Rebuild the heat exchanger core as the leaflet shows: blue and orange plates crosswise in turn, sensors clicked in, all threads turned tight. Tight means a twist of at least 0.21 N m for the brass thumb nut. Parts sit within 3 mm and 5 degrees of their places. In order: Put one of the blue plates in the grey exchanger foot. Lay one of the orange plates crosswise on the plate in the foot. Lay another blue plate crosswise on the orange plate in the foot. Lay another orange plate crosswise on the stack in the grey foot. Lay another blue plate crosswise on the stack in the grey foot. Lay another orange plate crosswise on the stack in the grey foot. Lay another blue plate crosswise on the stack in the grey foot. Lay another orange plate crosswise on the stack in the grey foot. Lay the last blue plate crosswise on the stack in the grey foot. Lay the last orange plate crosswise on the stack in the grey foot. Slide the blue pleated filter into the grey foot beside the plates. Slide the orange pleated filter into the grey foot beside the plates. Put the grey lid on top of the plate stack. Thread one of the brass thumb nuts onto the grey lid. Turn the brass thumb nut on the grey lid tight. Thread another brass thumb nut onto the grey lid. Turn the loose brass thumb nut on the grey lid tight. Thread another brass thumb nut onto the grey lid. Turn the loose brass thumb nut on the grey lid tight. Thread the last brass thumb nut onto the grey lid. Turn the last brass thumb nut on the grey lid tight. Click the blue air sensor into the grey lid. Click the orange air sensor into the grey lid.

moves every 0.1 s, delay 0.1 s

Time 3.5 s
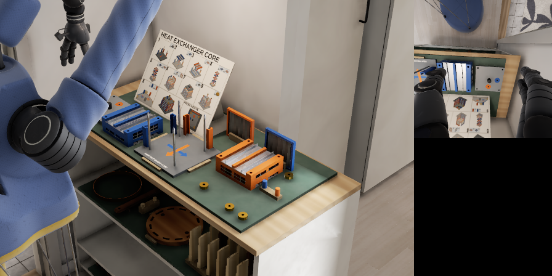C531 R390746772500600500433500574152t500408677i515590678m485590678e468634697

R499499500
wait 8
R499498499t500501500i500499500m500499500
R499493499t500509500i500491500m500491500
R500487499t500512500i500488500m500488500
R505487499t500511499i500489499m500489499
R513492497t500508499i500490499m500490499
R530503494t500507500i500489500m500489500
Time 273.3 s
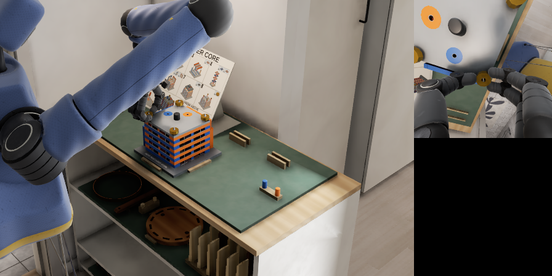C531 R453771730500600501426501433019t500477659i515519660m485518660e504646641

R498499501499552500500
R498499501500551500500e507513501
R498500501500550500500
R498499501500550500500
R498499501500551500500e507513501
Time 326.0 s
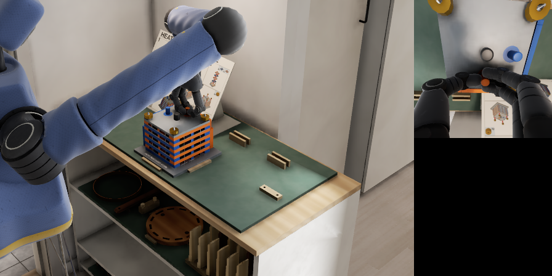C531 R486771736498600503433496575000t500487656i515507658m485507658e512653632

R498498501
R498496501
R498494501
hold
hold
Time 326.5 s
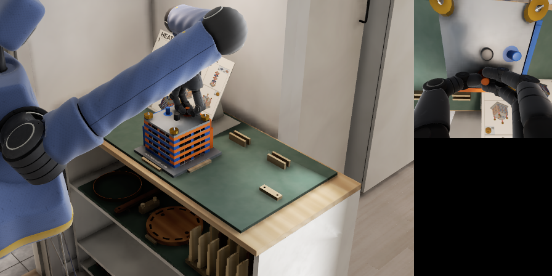C531 R486770736498600502433497574000t500487658i515508660m485508659e512652632

hold
R498497502t500507496i500495497m500496497
R498498502t500496502i500509504m500510504
Rt500477509i500526509m500526509
R498497502t500471510m500526509
R498497501t500475507i500527506m500526506
Ri500514502m500514502
R499498499t500491501
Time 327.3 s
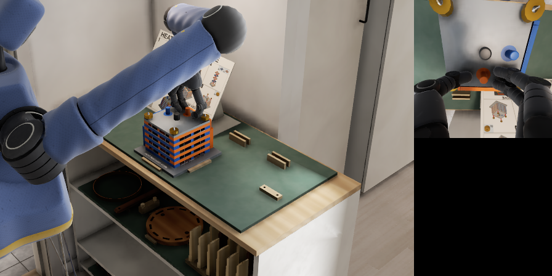C531 R486769737498600502433497574052t500462667i515536669m485536669e511651632

R499498500t500494500
R499497500t500495499
R499495500t500499497
R499491500t500502497
R498487501t500503501
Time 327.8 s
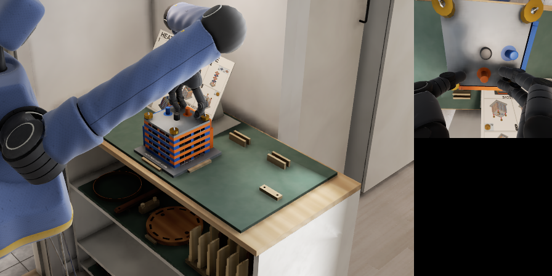C531 R486767736498600502433497574063t500456665i515540669m485541669e511651631

R498478501e494489497
R499469501e491483495
R499459500t500501501e488479493
R498455500e486476493
R498454501e477466493
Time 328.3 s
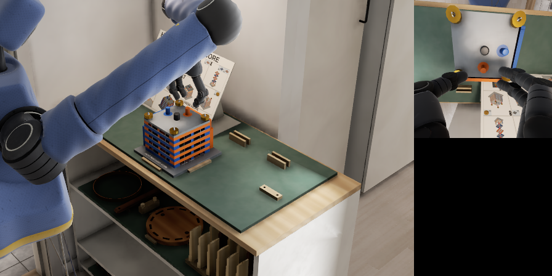C531 R486753736498600503433497574061t500458667i515540669m485541669e506641627

R498457501e475465495
R498466501e482476496
R499477501e491488498
R500489501
hold
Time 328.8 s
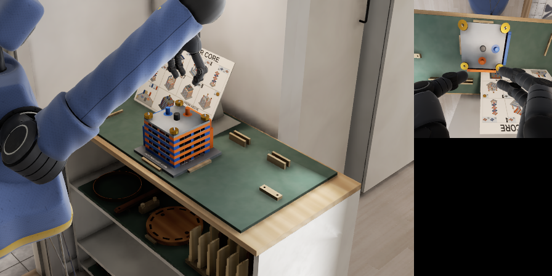C531 R486735737498600503433497574060t500458667i515540669m485541669e497629625

hold
R498499500
hold
hold
hold
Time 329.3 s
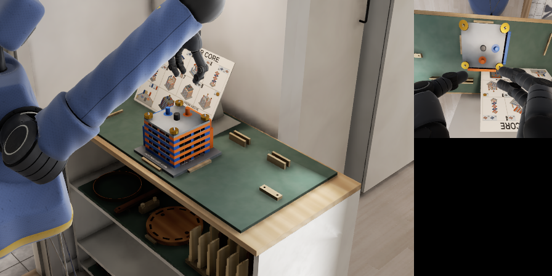C531 R486735737498600502433497574060t500458667i515540669m485541669e497629625

hold
hold
hold
hold
hold
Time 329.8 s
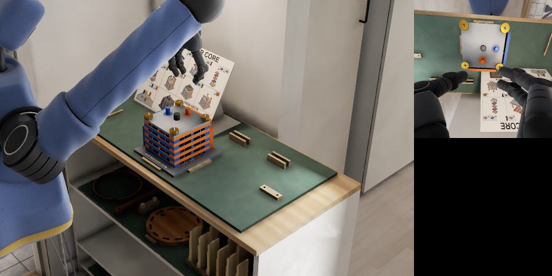C531 R486735737498600502433497574060t500458667i515540669m485541669e497629625

done
